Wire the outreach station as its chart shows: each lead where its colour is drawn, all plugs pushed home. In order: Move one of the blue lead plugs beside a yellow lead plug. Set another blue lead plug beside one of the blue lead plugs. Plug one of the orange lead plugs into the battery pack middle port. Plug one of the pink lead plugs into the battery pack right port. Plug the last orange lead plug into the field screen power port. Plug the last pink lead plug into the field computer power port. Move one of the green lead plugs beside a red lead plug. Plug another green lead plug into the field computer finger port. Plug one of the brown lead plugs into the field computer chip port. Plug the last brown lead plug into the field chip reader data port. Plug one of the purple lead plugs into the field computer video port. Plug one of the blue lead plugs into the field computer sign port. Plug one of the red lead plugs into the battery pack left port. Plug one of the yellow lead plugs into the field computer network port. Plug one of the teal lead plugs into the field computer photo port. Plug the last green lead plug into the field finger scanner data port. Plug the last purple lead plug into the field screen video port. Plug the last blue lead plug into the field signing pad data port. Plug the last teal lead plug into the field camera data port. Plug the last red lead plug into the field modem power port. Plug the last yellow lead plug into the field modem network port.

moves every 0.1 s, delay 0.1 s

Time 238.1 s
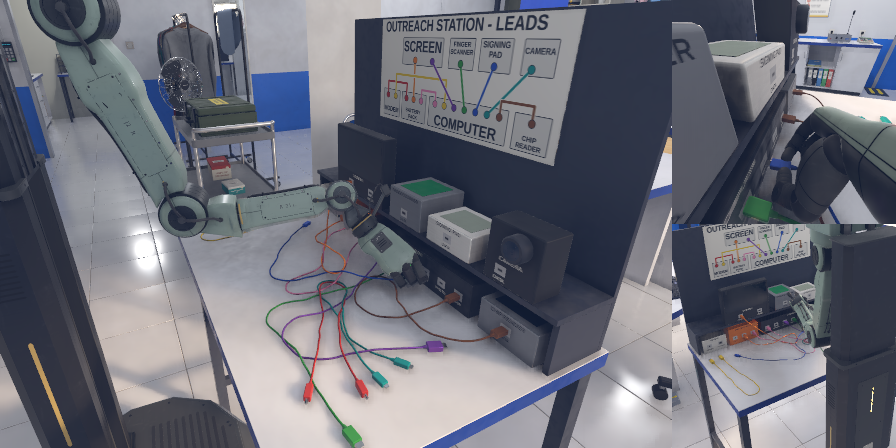C524 R545631464549584524540503408002t521540628i524567631m508555575r486552567e416585463

R502500502
R503500502t503513494i503487492
Rt503515493i503485491
Rt503517492i503483489
Rt504519490i502481487
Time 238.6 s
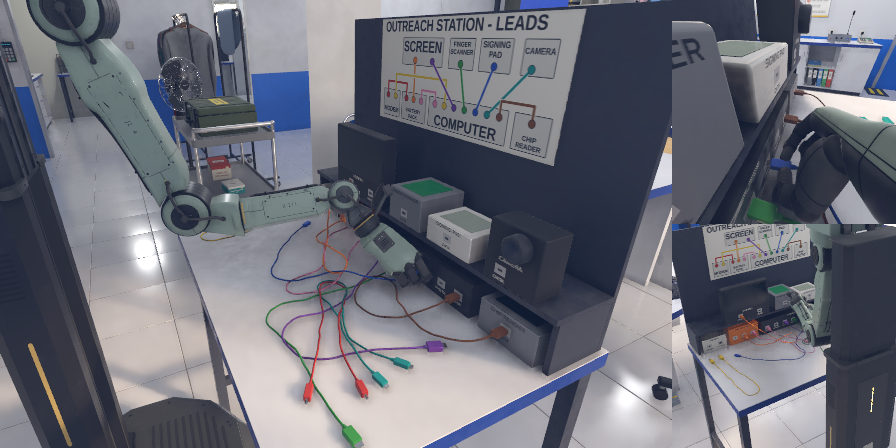C524 R545632464549584524540503408001t520540628i527567631m508555575r486552567e417585463

Rt505522489i503479486
Rt505523488i504478485
hold
hold
R499501500
